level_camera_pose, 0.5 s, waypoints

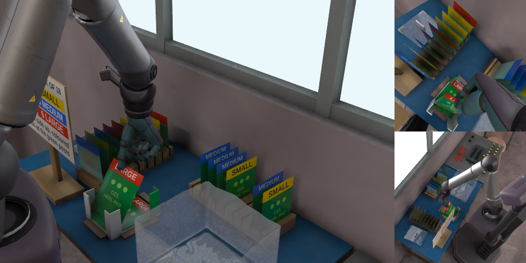R -161 583 915, -42 82 -39, 51 57 64, 0, tips 15 37 125, 17 51 125, 6 45 64, -10 42 57, -22 42 52. Base. Camera 707, 0 48 88, 100 -1 0
R460646479458582461551557564000t500500500i500500500m500500500r500500500l500500500 B500500500

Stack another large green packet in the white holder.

R458647477457582461564557551001t502510497i500498499r501499501l501499500
